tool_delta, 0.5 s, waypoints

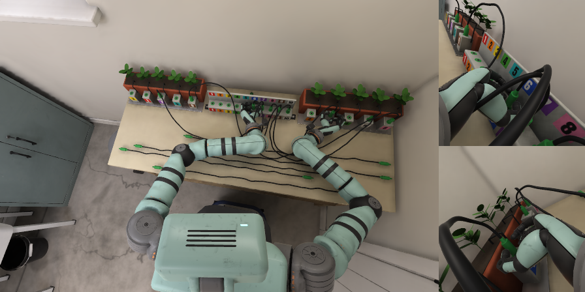R 375 859 375, 26 12 96, 97 2 -26, 15, tips 15 18 91, 14 56 92, 6 36 57. L 61 876 436, 48 32 82, 87 -9 -48, 11, tips 14 -23 91, 14 -57 92, 6 -36 62. Base. Camera 940, -10 96 28, 99 10 0

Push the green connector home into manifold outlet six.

R514497502500500500495t500505500i500500499m500500505 L511502495500500500499t500500500i500502500m500500499 B500500500
